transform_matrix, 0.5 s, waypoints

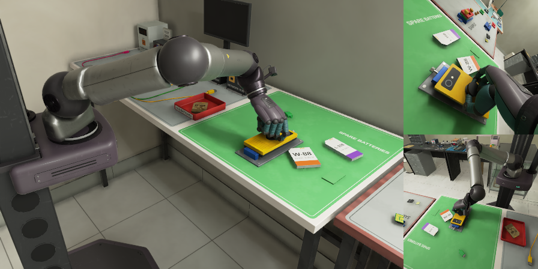R 571 -210 33, -2 -1 -100, 16 -99 1, 15, tips 17 25 107, 17 65 108, 7 45 64, -10 43 57, -22 42 52. Camera -62 -857 572, 44 74 -51, 85 -52 0
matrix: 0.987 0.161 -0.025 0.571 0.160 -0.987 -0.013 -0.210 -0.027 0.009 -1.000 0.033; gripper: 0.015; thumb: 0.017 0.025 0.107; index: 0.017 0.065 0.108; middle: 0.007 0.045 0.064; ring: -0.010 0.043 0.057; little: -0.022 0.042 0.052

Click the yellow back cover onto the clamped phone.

matrix: 0.987 0.160 -0.024 0.570 0.159 -0.987 -0.012 -0.211 -0.025 0.008 -1.000 0.042; gripper: 0.031; thumb: 0.016 0.014 0.108; index: 0.016 0.079 0.107; middle: 0.007 0.044 0.068; ring: -0.010 0.043 0.058; little: -0.021 0.040 0.054
